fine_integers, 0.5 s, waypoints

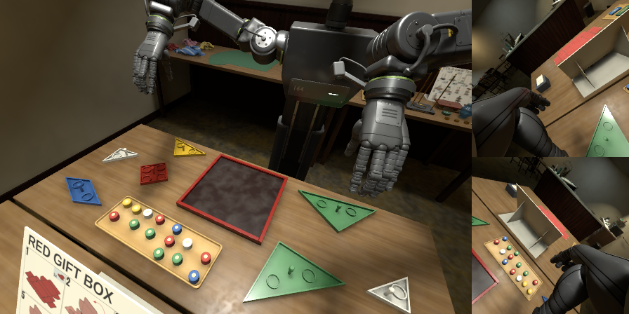R 410 -422 384, 0 0 -100, 100 0 0, 81, tips 13 -10 103, 18 89 104, 3 90 105, -11 90 102, -24 88 86. L 567 41 365, 0 0 -100, -100 0 0, 81, tips 13 10 103, 18 -89 104, 3 -90 105, -11 -90 102, -24 -88 86. Base. Camera 886 -93 594, -76 -17 -63, -28 96 7
40993,-42151,38413,-22188,-22187,0,8060,1252,-1035,10329,1776,8899,10427,330,8962,10528,-1056,8990,10218,-2368,8784,8576,56733,4119,36473,-22220,22207,44,8060,1262,1034,10330,1774,-8906,10424,336,-8957,10524,-1054,-9010,10211,-2367,-8790,8573,0,0,0

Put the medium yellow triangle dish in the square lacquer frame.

40999,-41837,38571,-22209,-22204,29,8060,1252,-1034,10330,1776,8898,10428,330,8961,10529,-1056,8989,10218,-2368,8783,8577,56721,4429,36501,-22237,22228,0,8060,1262,1035,10330,1774,-8906,10425,335,-8957,10524,-1055,-9010,10211,-2367,-8790,8573,115,-4304,-327
